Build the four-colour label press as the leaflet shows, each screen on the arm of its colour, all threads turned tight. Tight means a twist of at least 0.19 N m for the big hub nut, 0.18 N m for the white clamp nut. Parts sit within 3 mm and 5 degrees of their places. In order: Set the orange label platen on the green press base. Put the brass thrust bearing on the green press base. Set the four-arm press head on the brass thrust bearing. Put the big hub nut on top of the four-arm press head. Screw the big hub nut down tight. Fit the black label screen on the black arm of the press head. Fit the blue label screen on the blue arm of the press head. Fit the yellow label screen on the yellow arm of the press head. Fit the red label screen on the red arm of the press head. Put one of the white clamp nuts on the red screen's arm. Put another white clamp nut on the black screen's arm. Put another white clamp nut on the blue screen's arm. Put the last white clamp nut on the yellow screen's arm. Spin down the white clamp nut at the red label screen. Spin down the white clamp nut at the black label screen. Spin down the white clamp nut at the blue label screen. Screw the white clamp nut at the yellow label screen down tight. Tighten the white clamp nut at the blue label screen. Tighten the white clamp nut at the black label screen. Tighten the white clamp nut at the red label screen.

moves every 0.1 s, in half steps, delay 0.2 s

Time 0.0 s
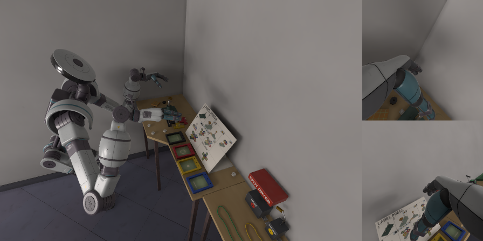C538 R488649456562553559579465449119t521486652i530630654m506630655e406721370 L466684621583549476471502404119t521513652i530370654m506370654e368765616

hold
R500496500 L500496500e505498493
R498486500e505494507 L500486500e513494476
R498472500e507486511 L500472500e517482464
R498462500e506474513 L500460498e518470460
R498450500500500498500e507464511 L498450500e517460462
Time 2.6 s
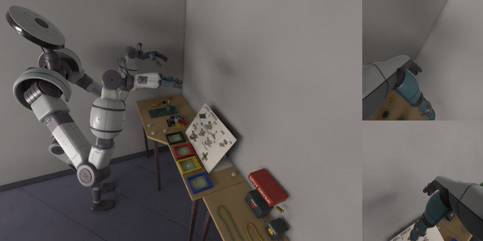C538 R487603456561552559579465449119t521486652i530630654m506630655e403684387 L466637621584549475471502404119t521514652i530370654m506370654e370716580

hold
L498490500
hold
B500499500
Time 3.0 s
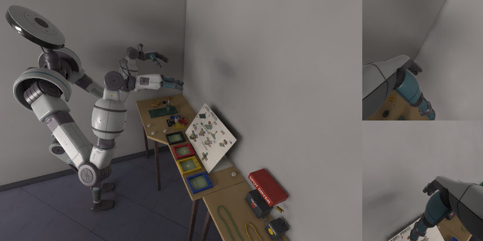C538 R488604456561553559579465449119t521486652i530630654m506630655e403685387 L466639621584549475471502404119t521514652i530370654m506370654e371717579

B502496501
B504492501
B505488502
B506484502
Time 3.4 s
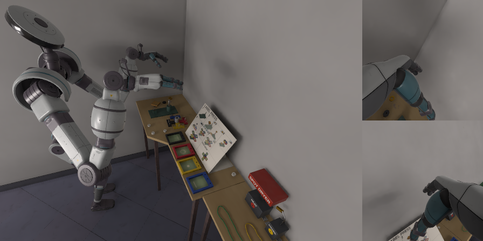C538 R489603456561552559579465449119t521486652i530630654m506630655e405685386 L466638621584549475471502404119t521514652i530370654m506370654e371717578

B508481503
B509478504
B510475504
B512472505
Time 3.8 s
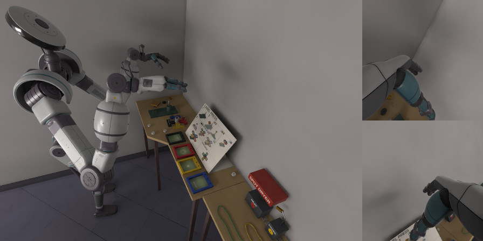C538 R494603450561552559579465450119t521486652i530630654m506630655e410685381 L471638615584549476472502404119t521514652i530370654m506370654e376717572

B513470505
B514468505
B515466505
B515463506
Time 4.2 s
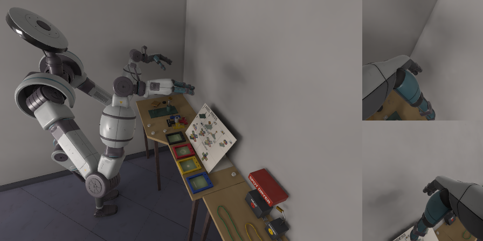C538 R503604442560552560580465451119t521486652i530630654m506630655e420685372 L477638607584549477473502404119t521514652i530370654m506370654e383717563

B516462507
B517461507
B517460506
B517459506
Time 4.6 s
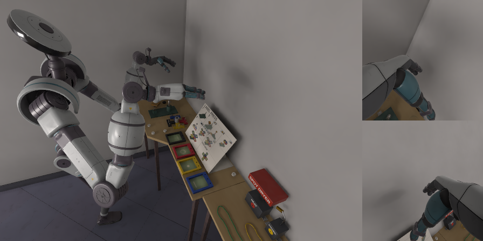C538 R516604431559552562581465453119t521486652i530630654m506630655e433685361 L487638596585549479475502403119t521514652i530370654m506370654e392717551

B517458507
B518458507
B518459507
B517460506
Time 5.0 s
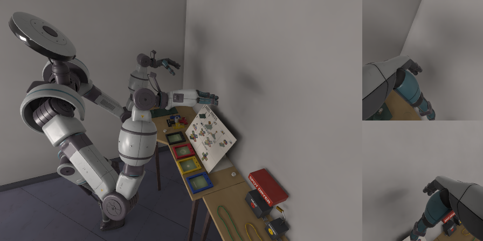C538 R527604422558552563582465454119t521486652i530630654m506630655e447685348 L496638586585549481477502403119t521514652i530370654m506370654e403717538

B516461506
B516462506
B516464506
B515465506
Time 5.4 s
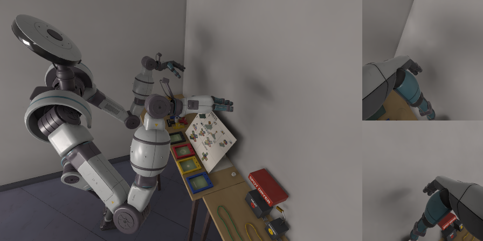C538 R540604412557552564582465455119t521486652i530630654m506630655e461685337 L505638575585549482478502402119t521514652i530370654m506370654e413717525

B514467506
B513470505
B511473504
B510475504
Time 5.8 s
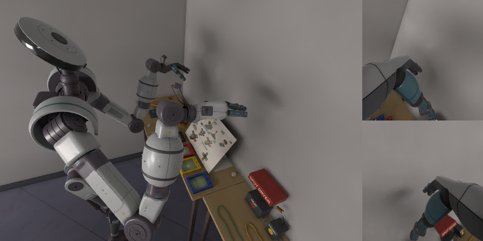C538 R551604404556552565583465457119t521486652i530630654m506630655e473685328 L514638567586549484480502402119t521514652i530370654m506370654e422717516

B509478504
B508481503
B506485502
B505488502
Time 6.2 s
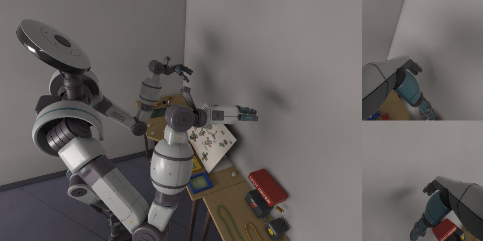C538 R558604398555552565584465458119t521486652i530630654m506630655e481685322 L519638561586549484481502402119t521514652i530370654m506370654e428717509

B504492501
B502495501
hold
hold
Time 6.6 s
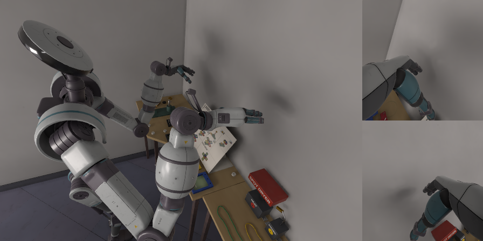C538 R561604396555552565584465458119t521486652i530630654m506630655e484685319 L521638558586549485481502402119t521514652i530370654m506370654e431717506

hold
hold
hold
hold
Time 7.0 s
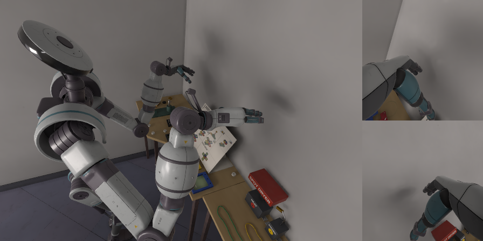C538 R561603397555552565584465458119t521486652i530630654m506630655e484685319 L521638559586549485481502402119t521514652i530370654m506370654e431717506

E507500
E530500
E561500
E588500
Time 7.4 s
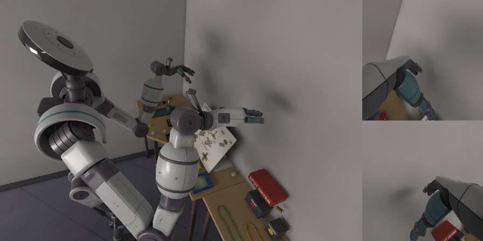C538 R561604397555552565584465458119t521486652i530630654m506630655e484685319 L521638559586549485481502402119t521514652i530370654m506370654e431717506

E597500
E584500
hold
hold
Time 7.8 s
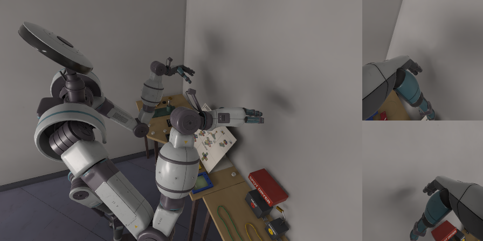C538 R561604397555552565584465458119t521486652i530630654m506630655e484685319 L521638559586549485481502402119t521514652i530370654m506370654e431717506

hold
hold
hold
hold
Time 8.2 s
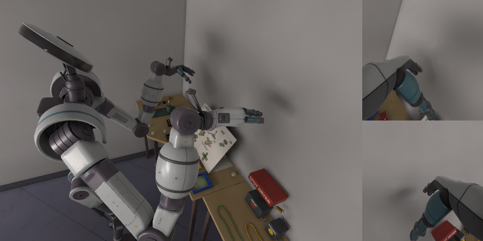C538 R561604397555552565584465458119t521486652i530630654m506630655e484685319 L521638559586549485481502402119t521514652i530370654m506370654e431717506

hold
R488500481492500500500
R475500456483498501500
R459502432475498501500
R450506415469496502500
R447510410466496502500
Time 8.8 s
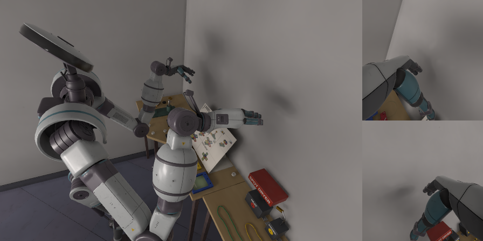C538 R557604389554559560584461462119t521486652i530630654m506630655e480682311 L521638559586549485481502402119t521514652i530370654m506370654e431717506

R447514410465494503500
R447520412463494505500
R448526414465494506500
R450532415465494506500
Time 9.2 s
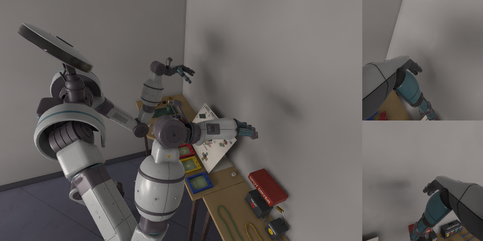C538 R546608369552572546586454476119t521486652i530630654m506630655e468680297 L521638558586549485481502402119t521514652i530370654m506370654e431717506

R451538416465494506500
R453544418464494508500
R454552422464492508500
R458562427465492509500
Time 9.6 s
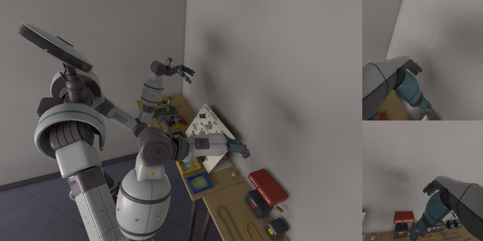C538 R536616351548583528588453491119t521486652i530630654m506630655e457684292 L521638559586549485481502402119t521514652i530370654m506370654e431717506

R461572433465492509500
R467582441464494511500
R472590451465494512500
R478596464467492510500
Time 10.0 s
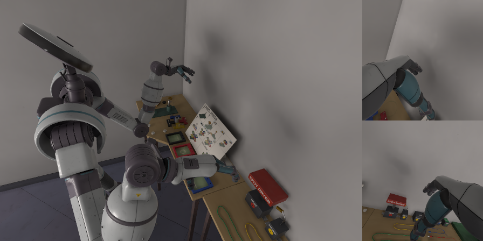C538 R527630336543590509590457508119t521486652i530630654m506630655e444694292 L521638559586549485481502402119t521514652i530370654m506370654e431717506

R483598477468492512500
R492588488472494510500
R497570495479494508500
R500540500488496505500
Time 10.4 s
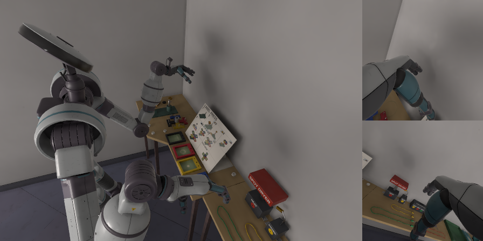C538 R524650329536593491592466521119t521486652i530630654m506630655e429703294 L521638558586549485481502402119t521514652i530370654m506370654e431717506

hold
hold
R500500500
hold
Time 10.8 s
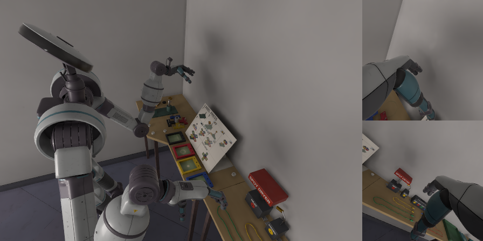C538 R524655329535593486592469525119t521486652i530630654m506630655e426704294 L521638559586549485481502402119t521514652i530370654m506370654e431717506

hold
L481498515505498510500t500497501i500503501m500503500e478494561
L464498532511498521500t500494501i500507501m500507500e455486623
L449498545516498530500t500491501i500509501m500510500e448472649
L447502547516498533500t500490500i500510500m500511500e462464621
L449498545518496534500t500497501i500501500m500501500
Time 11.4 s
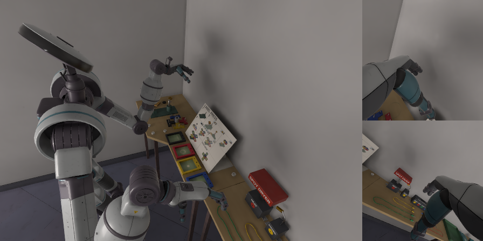C538 R524655329535593486592469525119t521486652i530630654m506630655e426704294 L516638562581557489483505402113t522509653i530377655m506375654e424714524

L453500541519496536500t500487501i500507501m500504500e490464566
L450506541519498539500t500497500i500502500e486468557
L449508543519498536500t500500499m500505500e477470562
L442510550519496536500t500503499i500497499m500501500e460472569
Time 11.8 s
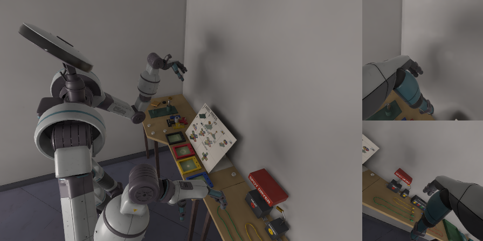C538 R524655329535593486592469525119t521486652i530630654m506630655e426704294 L505640572565576499483513402093t522497654i530385656m506382654e419708540

L438518555519496536500t500489501i500506501m500504500e471486541
R499498501 L433518561519498533500t499500500i500500499m500501500e497508492
L431528559517498532500t499500500i500499500e501524472
L428534559516498527500t500505499i500498499e470526492
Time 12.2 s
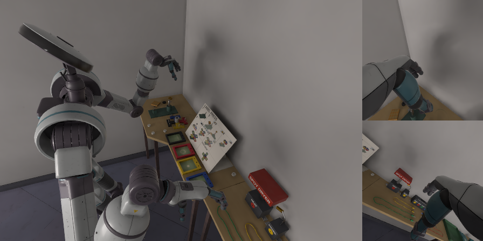C538 R523654330535593486592469525119t521486652i530630654m506630655e426704294 L492643583544589512481522404087t522494654i530387655m506386654e414705547

L423536565515498522500
L418544571511500515500i500501500
L416550570508500509500
L420556566503502505500
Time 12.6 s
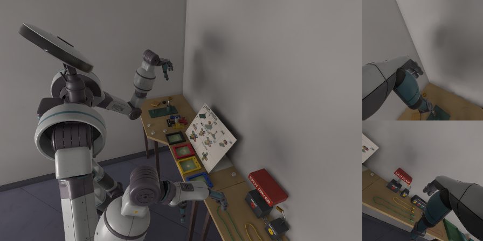C538 R524655329535593486592469525119t521486652i530630654m506630655e426704294 L474651598526594523477529407092t521498653i530385654m506386654e403710548

L427560561501504501500
L431568559499504499500e400538486
L433576558497504497500e397536481
L434580556497504497500e409536470
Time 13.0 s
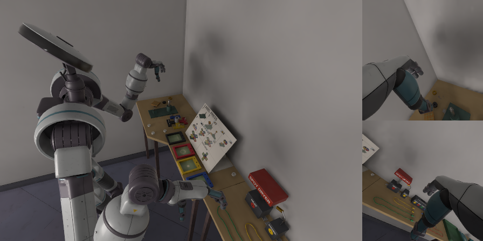C538 R524655329535593486592469525119t521486652i530630654m506630655e426704294 L460662609525594523474530408092t521498653i530386655m506386654e384718546

L438586552494504498500
L447594544494502500500
L455598538497502503500
L463604529499502507500
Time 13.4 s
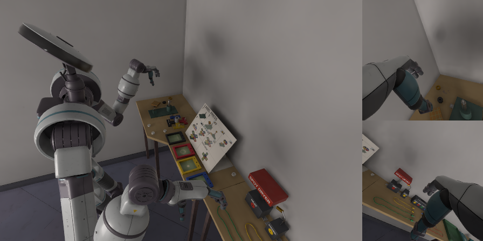C538 R523655329535593486592469525119t521486652i530630654m506630655e426704294 L446679620527594519472527408092t521498653i530386655m506386654e368725538

L469606526498502511500
L478610518499502516500
L485610514502502518500
L493598507502502518500
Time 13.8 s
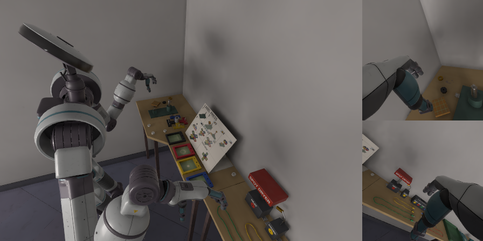C538 R523655329535593486592469525119t521486652i530630654m506630655e426704294 L438703626521596516468522408092t521498653i530386655m506386654e358730530

L497580503504502517500
L500548500
L501522499502500504500
hold
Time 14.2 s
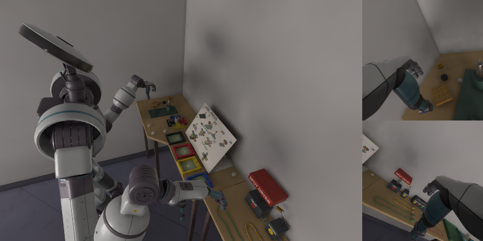C538 R524655329535593486592469525119t521486652i530630654m506630655e426704294 L437719627510598518465520409092t521498653i530386655m506386654e352732525

hold
hold
L520524502489502506500
L538550502478502513500
L547564504474504514500
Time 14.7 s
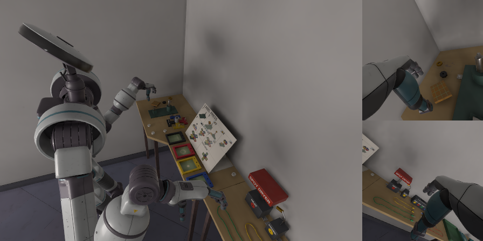C538 R523655329535593486592469525119t521486652i530630654m506630655e426704294 L438722627509598516464518408092t521498653i530386655m506386654e354732526

L541562505478504513500
L526554501488502508500
L510544498495500503500
L500534497
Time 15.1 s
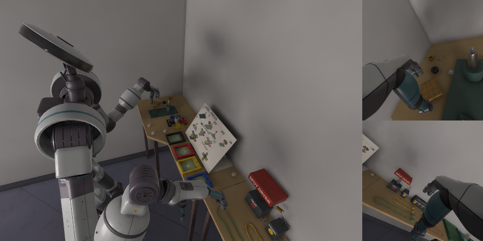C538 R524655329535593486592469525119t521486652i530630654m506630655e426704294 L446733628500600501461501408092t521498653i530386655m506386654e361730531

L500524500
L500516500
hold
hold
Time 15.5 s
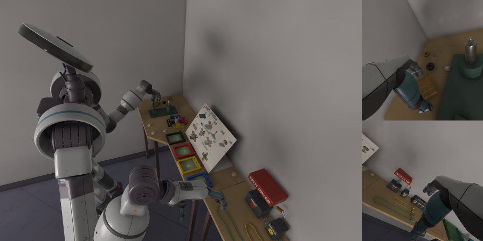C538 R523655329535593486592469525119t521486652i530630654m506630655e426704294 L446740628500600500462500408092t521498653i530386655m506386654e361731529

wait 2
L500502500t500496500i500503500m500504500
Lt500493500i500506500m500507500
Lt500490500i500509500m500510500
Lt500489500i500510500m500510500
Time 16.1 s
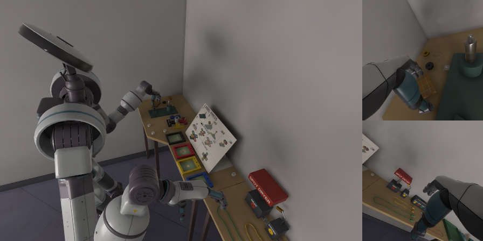C538 R524655329535593486592469525119t521486652i530630654m506630655e426704294 L446740628500600500462500408088t521496653i530387655m506388654e361731529

Lt500489500i500511500m500510500
Lt500497500i500504500m500505500
Lt500502500m500501500
Lt500490499i500506499m500503499
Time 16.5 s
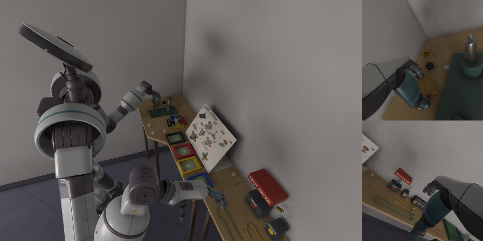C538 R524655329535593486592469525119t521486652i530630654m506630655e426704294 L446740628500600500462500408065t522485653i530399655m506400655e361731529

Lt501477497i500514498m500506498
Lt502469495i500519497m500510498
L500496500t502472496i500517498
L500490500i500519498m500511499
L500482500t502475496i500517498m500510498
L500476500t501477497i499515498m500509498
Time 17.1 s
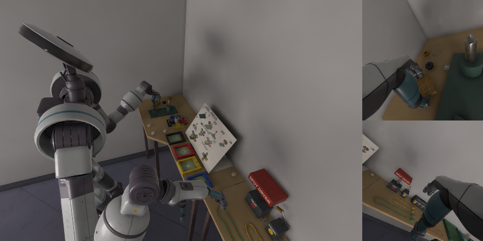C538 R524655329535593486592469525119t521486652i530630654m506630655e426704294 L446740628500600500462500408062t522483653i530401654m506401654e361731529

L500470500t501480498i499513499m500508499
L500466500t501482498i500512499m500507499
L501472501t501483498i500511499
Lm500506499
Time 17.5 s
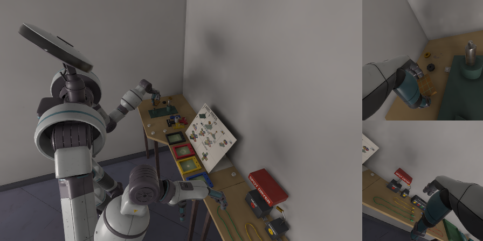C538 R524655329535593486592469525119t521486652i530630654m506630655e426704294 L446735627500600500462500408063t522484653i529401655m506401655e362730531

L500498500t501484498i500510499
hold
hold
hold
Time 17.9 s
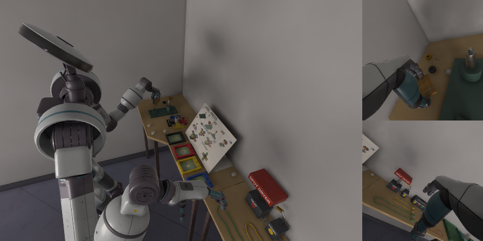C538 R524655329535593486592469525119t521486652i530630654m506630655e426704294 L446732628500600500462500408063t522484653i530401655m506401655e362729532

L511480512500490500500
L523462523500478500500
L535444512500468500500
L536444484500464500500
L527452449501462501500
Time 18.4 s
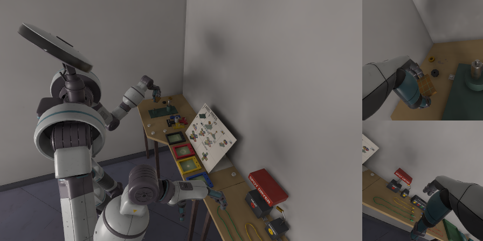C538 R523655329535593486592469525119t521486652i530630654m506630655e426704294 L450726630500600499474500403063t522484653i530401655m506401655e371727535

L510470426501462501500
L498488412500462503500e524520455
L491496411499462501500e517520451
L482504415499462501500
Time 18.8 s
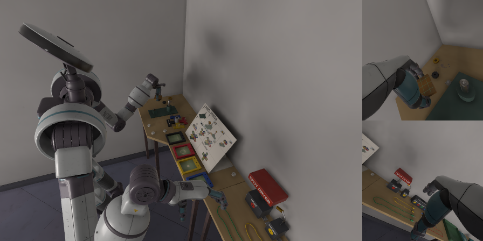C538 R524655329535593486592469525119t521486652i530630654m506630655e426704294 L453719617501600500501500400063t522484653i530401655m506401655e380729529

L478512416499462501500
L474516426500466503500
L475512441500472503500
L482508466499484501500
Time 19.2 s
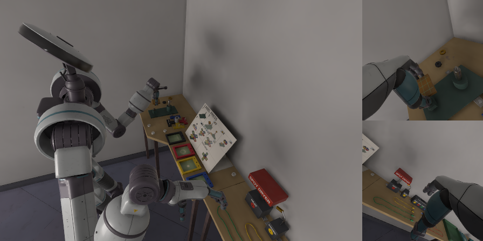C538 R524655329535593486592469525119t521486652i530630654m506630655e426704294 L449721600501600501529500404063t522484653i530401655m506401655e382734517

L492506485
hold
L500500500497500503500
hold
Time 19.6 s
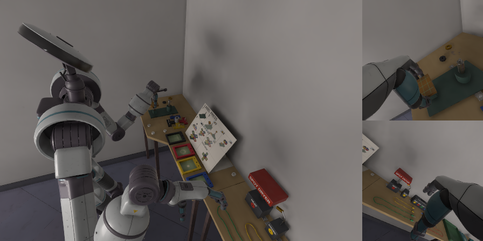C538 R524655329535593486592469525119t521486652i530630654m506630655e426704294 L447722597501600500533499406063t522484653i530401655m506401655e382735513

hold
hold
hold
L499510501
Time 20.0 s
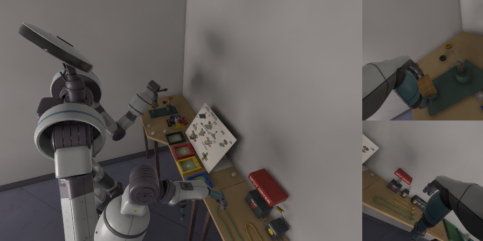C538 R524655329535593486592469525119t521486652i530630654m506630655e426704294 L447722596500600499533499406063t522484653i530401655m506401655e383735514

L500520500501500499500
L499524499
L500518500
L500514500
L500514500
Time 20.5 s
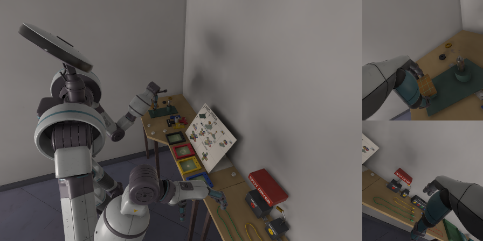C538 R524655329535593486592469525119t521486652i530630654m506630655e426704294 L447725597500600499533499406063t522484653i530401655m506401655e381736512

hold
L500504500
hold
hold
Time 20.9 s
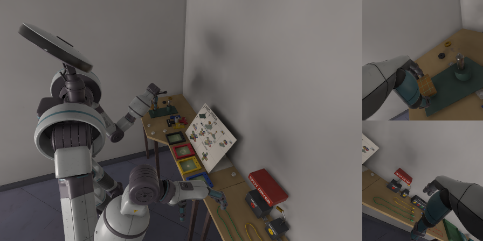C538 R524655329535593486592469525119t521486652i530630654m506630655e426704294 L447728597500600499533499406063t522484653i530401655m506401655e380736511

hold
L500510500
L500518500
L500518500
L500510500
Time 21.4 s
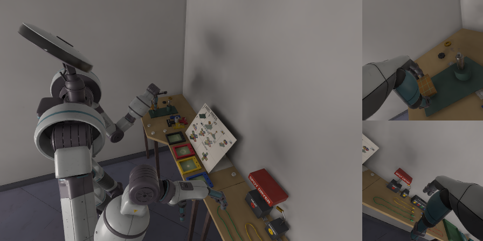C538 R524655329535593486592469525119t521486652i530630654m506630655e426704294 L447730597500600499533499406063t522484653i530401655m506401655e380736510

Le492500503
L500504500
L500504500
hold
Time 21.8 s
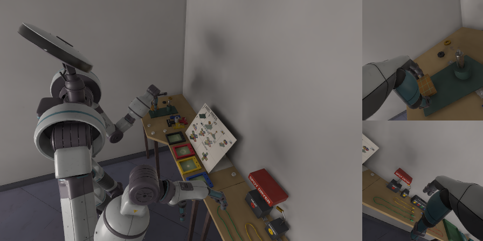C538 R524655329535593486592469525119t521486652i530630654m506630655e426704294 L447731597500600500534500406063t522484653i530401655m506401655e379736510

hold
Lt500491500i500505500m500503500
Lt500501500i500501500m500501500
Li500499500m500499500
hold
Lt500501500i500499500m500499500
Li500499500m500499500
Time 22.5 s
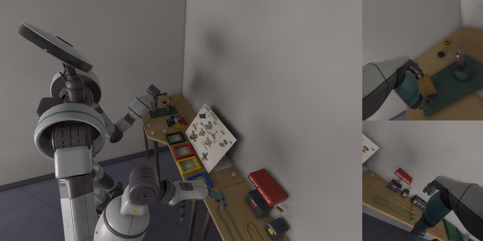C538 R524655329535593486592469525119t521486652i530630654m506630655e426704294 L447731597500600499534499406066t522486653i530400655m506400655e379737510

Lt500504500i500496500m500496500
Lt500503500
Lt500501500
hold
L500494500
L500484500
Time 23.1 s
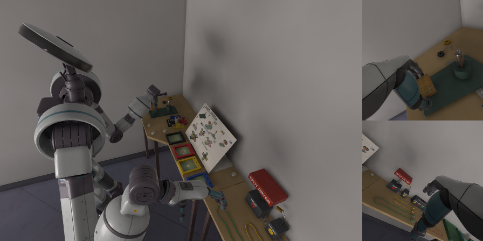C538 R524655329535593486592469525119t521486652i530630654m506630655e426704294 L447731597500600499533499406073t521489653i530396655m506396655e379737510

L500468500
L500454500
L500456500t500499500
L500476500
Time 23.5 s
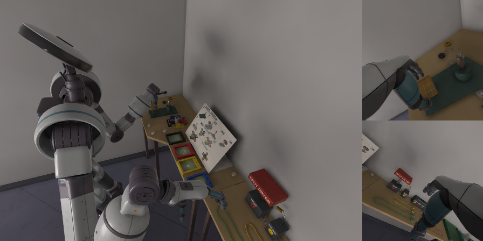C538 R524655329535593486592469525119t521486652i530630654m506630655e426704294 L447725597501600500533500406073t521489653i530396655m506396655e381736512

hold
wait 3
Lt500501500i500499500m500501499
Lt500506501i498493501m500514495
Lt500515501i495484501m501537477
